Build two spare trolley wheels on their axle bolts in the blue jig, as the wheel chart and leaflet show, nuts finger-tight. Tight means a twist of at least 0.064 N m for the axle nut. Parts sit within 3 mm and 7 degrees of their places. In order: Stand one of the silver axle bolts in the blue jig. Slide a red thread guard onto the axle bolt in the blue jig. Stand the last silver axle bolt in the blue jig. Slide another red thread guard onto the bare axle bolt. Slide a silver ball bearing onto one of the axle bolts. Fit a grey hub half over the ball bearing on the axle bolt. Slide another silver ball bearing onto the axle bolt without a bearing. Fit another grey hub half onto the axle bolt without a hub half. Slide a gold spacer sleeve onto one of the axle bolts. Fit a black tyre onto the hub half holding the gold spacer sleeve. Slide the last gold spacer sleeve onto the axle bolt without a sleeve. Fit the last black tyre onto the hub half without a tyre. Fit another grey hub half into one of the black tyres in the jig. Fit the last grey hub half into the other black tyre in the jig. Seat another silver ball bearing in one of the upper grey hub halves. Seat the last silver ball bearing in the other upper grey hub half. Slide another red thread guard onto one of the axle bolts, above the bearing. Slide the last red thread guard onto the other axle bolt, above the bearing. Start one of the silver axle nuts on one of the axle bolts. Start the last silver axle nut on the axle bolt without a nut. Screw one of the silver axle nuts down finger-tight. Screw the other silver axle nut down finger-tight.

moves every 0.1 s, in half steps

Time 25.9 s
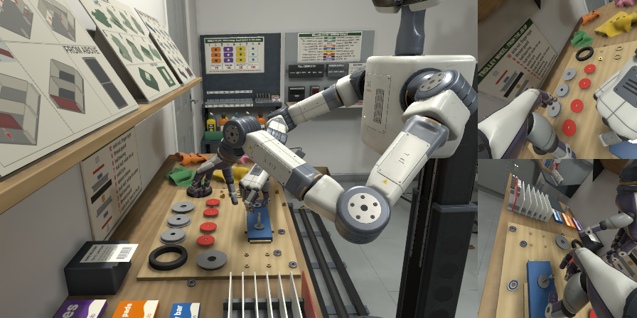C517 R510610474497600494440494420030t516516608i516578607m507544571r490540563l478540556e541565577 L481595461501600500577499437096t515512623i521394624m504394625r487393622l472396602e557578395

R512454573504512498500t500500499m500499504r500501503l501499503 L454562579501498503500
R516468589504512498500r500500502 L458564573
R518484605504512498500r500500502l500500502 L467570557501496503500
R519494615502512497500 L476570539
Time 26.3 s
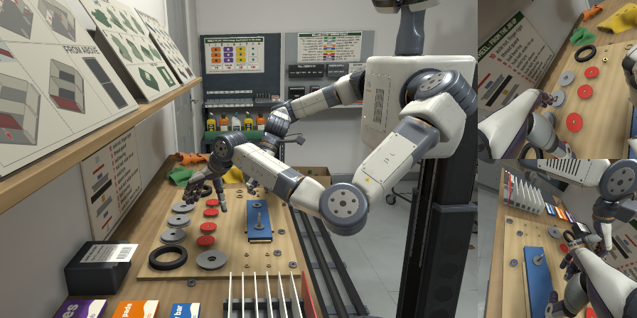C517 R513605492498600497433496426030t516516607i516578607m507543574r490540566l479539559e546559591 L473607474500600500578500438096t515512623i521394624m504394625r487393622l472396602e552581407

R521500619502512497500l500500501e569468598 L487564520
R521500619501512498500e575462595 L495550509
R521500619504510498500 L499530502
R520502620504510498500 L500516500
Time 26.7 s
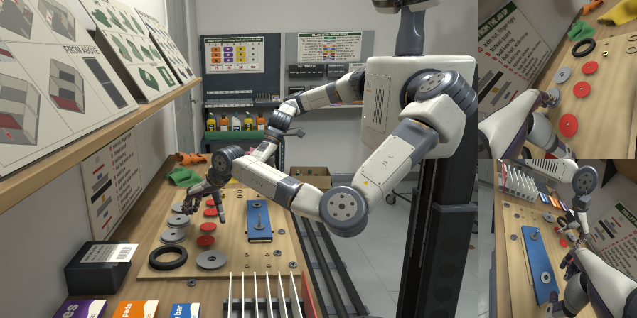C517 R517605515499600498428498431030t516516607i516578607m507543574r490540566l479539559e560553609 L472616476500600500579500438096t515512623i521394624m504394625r487393622l472396602e554584411

R519500617502512497500 L500504500
R519500617502512497500
R519500615502512497500
R518502605503510499500
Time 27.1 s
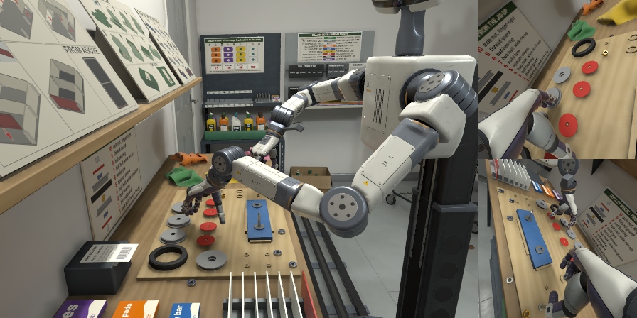C517 R521605537500600499423500437030t516516607i516578607m507543574r490540566l479539559e578544623 L472616476500600500579500438096t515512623i521394624m504394625r487393622l472396602e554584411

R514508581503508499500
R508514552501506498500
R503514523
R500510507501502498500
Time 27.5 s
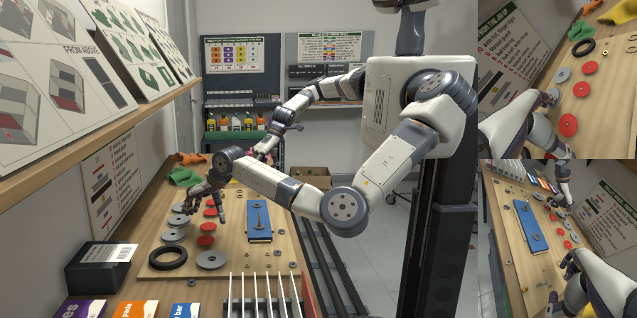C517 R522607546501600500420500439030t516516607i516578607m507543574r490540566l479539559e588539627 L472616476500600500579500438096t515512623i521394624m504394625r487393622l472396602e554584411

R500504500
hold
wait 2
Lr500502500
Li501500500m501500500r500520501l501508504
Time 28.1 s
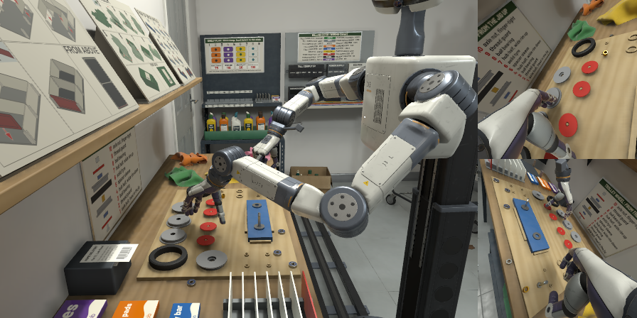C517 R523607546501600500420501440030t516516607i516578607m507543574r490540566l479539559e588539627 L472616476500600500579500438096t515512623i521394624m504394625r487394622l472396602e554584411

Li502500500r501551487l503537506
Li502500500m502500500r502561457l507561486
Lr502540448l506552460
Lr502514464l504525456
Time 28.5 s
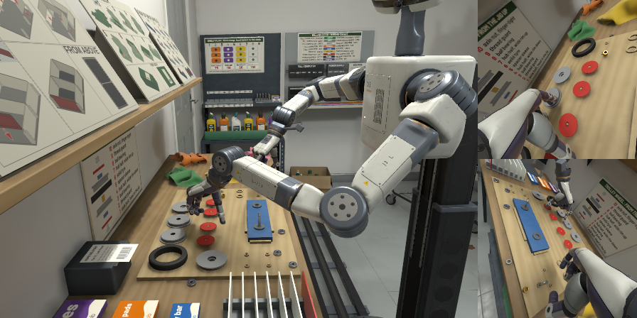C517 R523607546501600500420501440030t516516607i516578607m507543574r490540566l479539559e588539627 L472616476500600500579500438096t515512623i523394624m506394625r489459582l478458588e554584411

hold
Lr500500498
R500502500t501504499i501494500 Lt500495501i500507501m500506500r500499496l500499495
R500510500t501511499i501488500 L500506500t500488501i500515501m500512500
